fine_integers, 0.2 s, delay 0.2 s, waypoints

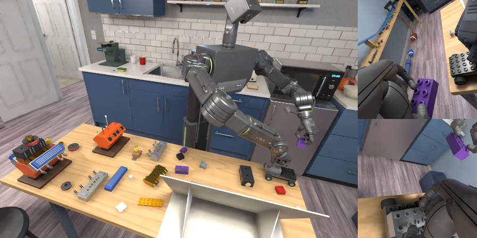R 455 44 912, -3 -4 -100, 4 100 -4, 21, tips 13 16 89, 14 62 90, 5 37 57, -8 35 49, -18 33 45. L 452 206 1001, -2 0 -100, -97 24 1, 16, tips 14 -19 91, 14 -59 92, 5 -38 53, -9 -36 47, -18 -35 43. Base. Camera 771 -655 1508, -75 42 -51, 46 89 4
45451,4387,91188,-557,-31129,560,2067,1343,1620,8945,1378,6240,8990,535,3655,5729,-838,3505,4934,-1786,3342,4547,45226,20560,100074,19282,-24645,-136,1635,1388,-1926,9077,1401,-5868,9157,524,-3774,5315,-888,-3581,4682,-1821,-3539,4251,0,0,0

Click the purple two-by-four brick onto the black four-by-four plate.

44909,-971,94188,3680,-30957,444,2133,1336,1578,9034,1331,6275,9108,535,3655,6129,-835,3284,5394,-1789,3321,4831,50003,12425,94074,21121,-22906,-352,139,1346,-2615,8797,1508,-5218,8939,525,-3776,5307,-860,-3562,4696,-1781,-3539,4241,6,3,1
